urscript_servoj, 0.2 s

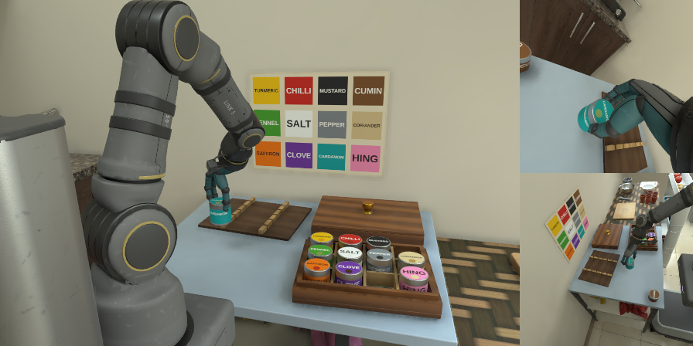R joints 30 12 22 119 46 40 -95, 453 40 125, 0 0 -100, 61 80 0, 43, tips 13 10 104, 17 66 105, 3 66 105. Torso joints 517. Base. Camera -365 -323 478, 91 29 -30, 29 -95 -3
servoj([0.5167, 0.2085, 0.3885, 2.0806, 0.8017, 0.6948, -1.6558])
rq_move(118)
set_thumb([0.013, 0.010, 0.104])
set_index([0.017, 0.066, 0.105])
set_middle([0.003, 0.066, 0.105])
set_torso([0.517])
set_base([0.000, 0.000, 0.0000])

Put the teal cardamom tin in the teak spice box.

servoj([0.6479, 0.1939, 0.3086, 2.0942, 0.7984, 0.8198, -1.8114])
rq_move(165)
set_thumb([0.014, 0.024, 0.102])
set_index([0.017, 0.057, 0.104])
set_middle([0.003, 0.059, 0.104])
set_base([0.000, 0.000, -0.0001])
